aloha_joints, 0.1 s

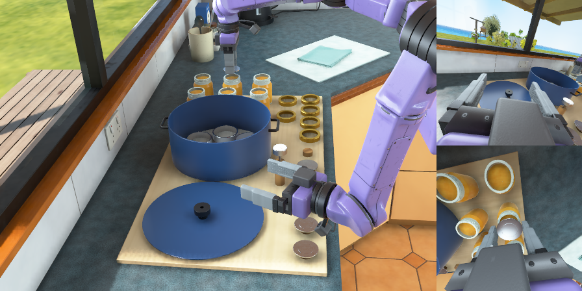R joints 104 54 67 62 -46 -101 42, 594 -460 142, 0 0 -100, -9 -100 0, 54. L joints 147 30 -23 131 -95 93 -26, 496 289 210, 86 -50 0, -50 -86 0, 94. Torso joints 829. Base. Camera 481 1163 817, 9 -85 -51, -100 -7 -6
[2.564, 0.527, -0.394, 2.284, -1.650, 1.622, -0.451, 1.00, 1.814, 0.939, 1.170, 1.076, -0.801, -1.764, 0.729, 0.57, 0.829, 0.000, 0.000, 0.000]

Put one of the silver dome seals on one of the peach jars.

[2.564, 0.527, -0.394, 2.284, -1.650, 1.622, -0.451, 1.00, 1.784, 0.935, 1.161, 1.076, -0.822, -1.712, 0.708, 0.45, 0.829, 0.000, 0.000, 0.000]
